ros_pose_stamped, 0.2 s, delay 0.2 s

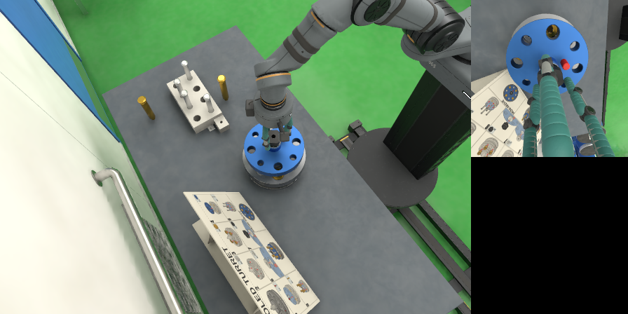R 620 -120 198, 0 -1 -100, -89 -46 0, 58. Base. Camera 879 301 1122, -13 -42 -90, -86 50 -11
pose: {position: {x: 0.6203, y: -0.1196, z: 0.1982}, orientation: {x: 0.855, y: -0.518, z: 0.001, w: 0.003}}
gripper: {position: 0.0578}
base: {forward: 0.0000, left: 0.0000, turn_left: 0.000}

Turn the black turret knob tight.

pose: {position: {x: 0.6202, y: -0.1191, z: 0.1982}, orientation: {x: 0.992, y: -0.130, z: -0.002, w: 0.001}}
